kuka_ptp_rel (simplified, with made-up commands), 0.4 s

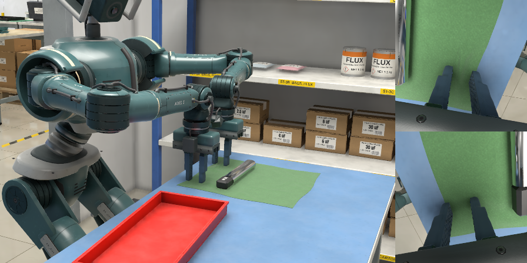R joints 91 31 -94 113 89 -86 -6, 385 -76 13, 0 1 -100, 100 -3 0, 26. L joints 92 31 -95 112 90 -86 -11, 390 80 13, 0 0 -100, -100 3 0, 25. Torso joints 263. Base. Camera 944 -1285 490, -40 88 -26, 91 42 2

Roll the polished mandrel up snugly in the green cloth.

R: PTP_REL {A1 -0.08, A2 -0.16, A3 0.08, A4 -1.17, A5 0.13, A6 -0.07, A7 -0.99}
R: GRIP(21.6)
L: PTP_REL {A1 -0.04, A2 -0.70, A3 0.02, A4 -1.63, A5 0.24, A6 -0.35, A7 -0.99}
L: GRIP(18.6)
